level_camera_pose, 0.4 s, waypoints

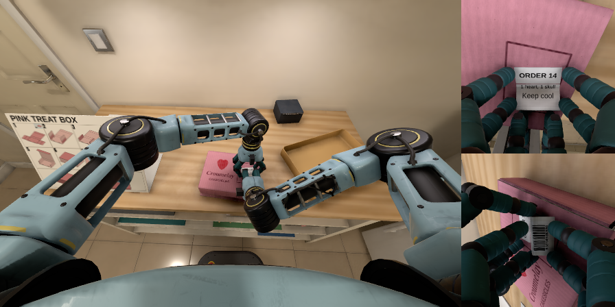R 67 537 265, -2 69 72, 2 72 -69, 18, tips 19 -17 131, 19 18 131, -19 17 131, -19 -17 131. L 67 543 308, 1 99 -13, 100 0 5, 46, tips 19 31 131, 19 -31 131, -19 -31 131, -19 31 131. Base. Head 0 54. Camera 617, 0 81 58, 100 0 0
R517634316498569572502572431018t500500500i500500500m500500500r500500500 L517636327501599487600500505046t500500500i500500500m500500500r500500500 B500500500 E500500

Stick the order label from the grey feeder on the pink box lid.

R517634316498569572502572431022i500503501m500503500 L517636327501599486600500505058t499507500i500494500m500498499r500498499
